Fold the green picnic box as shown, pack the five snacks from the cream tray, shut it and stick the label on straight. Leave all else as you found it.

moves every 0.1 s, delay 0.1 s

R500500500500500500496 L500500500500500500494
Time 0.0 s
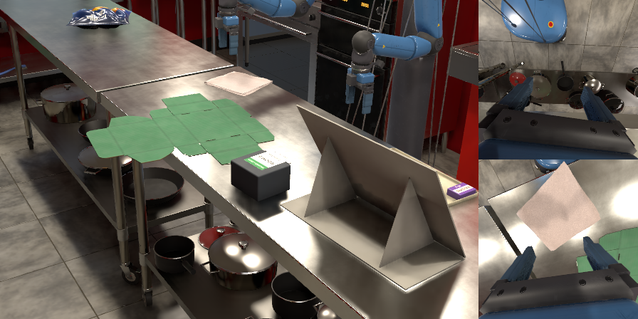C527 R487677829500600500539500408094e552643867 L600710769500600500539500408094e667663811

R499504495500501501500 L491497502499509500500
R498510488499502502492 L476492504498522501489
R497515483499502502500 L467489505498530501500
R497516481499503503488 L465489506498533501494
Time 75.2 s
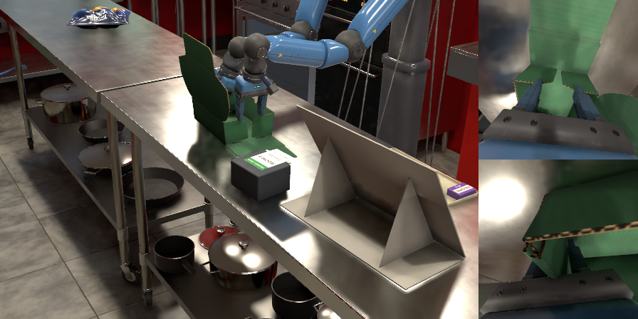C527 R473707755459591494540511409037e553658816 L505689700492598520410502456061e580642723

L498506500
L498506499
L498505500500500500497
L499506500
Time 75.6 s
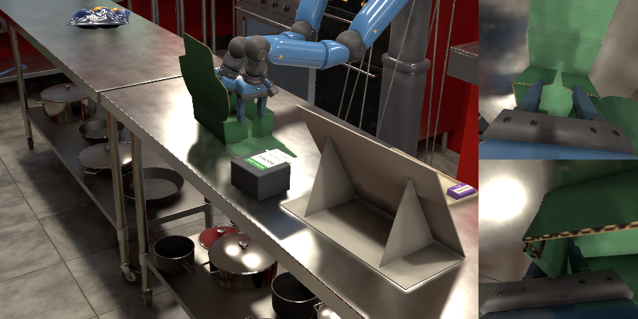C527 R473707756459591494539511409037e553658816 L505690700492598520410501456055e580642723

L499507500500500499497
hold
L499506500500500499497
hold
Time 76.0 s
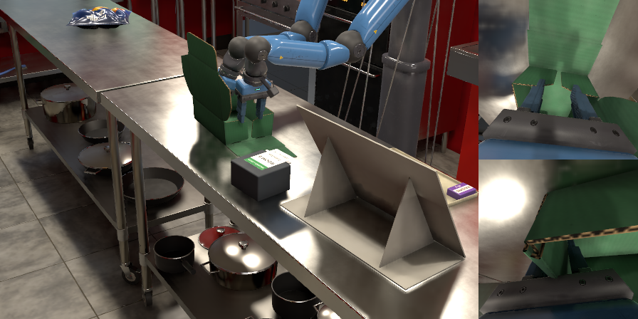C527 R473707756459591494539512409037e553658816 L505691700492598520410501456049e581642723

L499505500
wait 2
R500512498496498501491 L499495500
R501509494493497499484 L499487500
R500507493492497499500 L498484500
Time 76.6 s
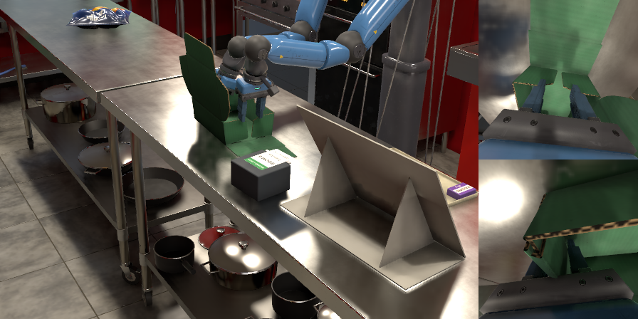C527 R474707755461592490541507409037e553658816 L505689700492598520410502456049e581642723

R499506494493497500479 L498487499501500499497
R498506496 L499494497501499499500
R498506498499499501487 L501500494500496499494
L504504489499490499500
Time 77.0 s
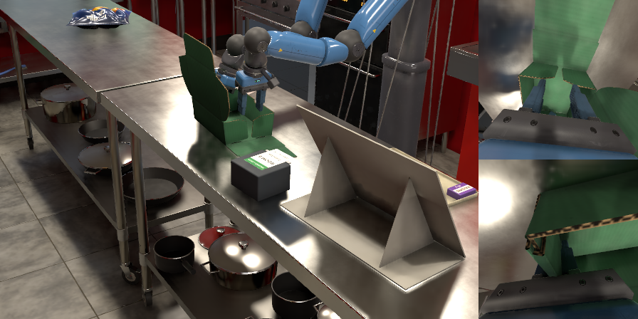C527 R474707753464591482544500410014e554659818 L506684699493598520411503454048e580641723

R498506499499500502493 L506506483499484498492
R498506500499500502493 L509508477500477497500
L512511472500471496491
L515514466499465495500
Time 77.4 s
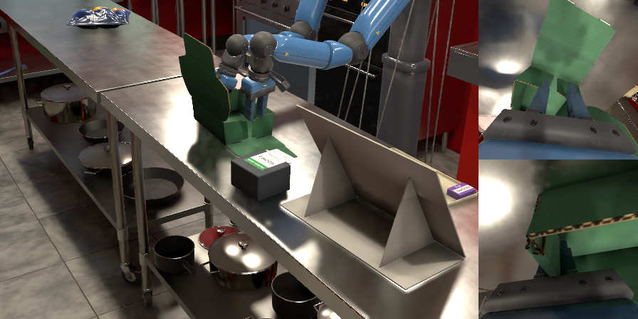C527 R474707753464591482545500411013e553659818 L509687691491598517428505431028e582643721

L517517462498459494488
L520521458498453493500
L522524454498449493486
L523529450498446493500
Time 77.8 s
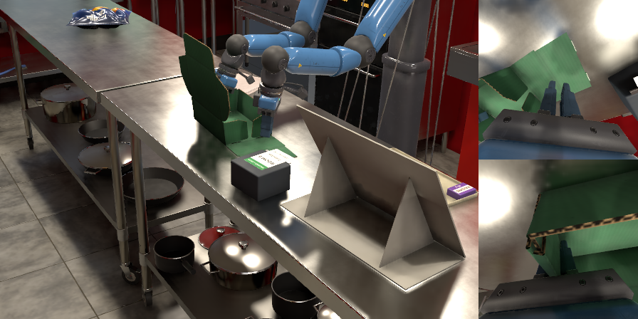C527 R474706753464591482545500411013e553659818 L518695674492599509485507401007e587644716

L522530451498448493500
L514519469498468496500
L504506489499489499500
hold
